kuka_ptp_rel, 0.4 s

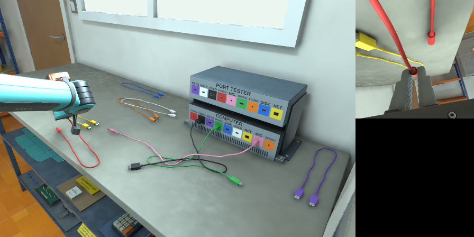R joints -24 -18 132 62 50 -92, 434 333 62, 13 80 -59, -99 16 0, 10. Base. Camera 99 -491 465, 68 57 -46, 65 -76 1

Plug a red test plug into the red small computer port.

PTP_REL {A1 7.23, A2 -2.44, A3 -0.71, A4 -0.56, A5 -0.78, A6 4.05}
GRIP(0.3)
